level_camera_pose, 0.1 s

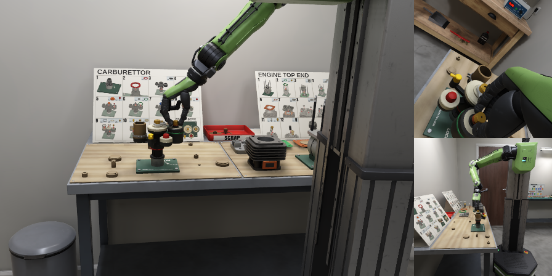R -86 268 1125, 0 100 2, -100 0 0, 13, tips 15 32 125, 24 61 126, 7 60 126, -10 40 65. Base. Camera 414, 1 27 96, 100 -4 0
R478567531500600502400500500013t500500500i500500500m500500500r500500500 B500500500

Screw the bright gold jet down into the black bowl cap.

R479567531500600501400500503009t501505498i500499499m500500499r500500501
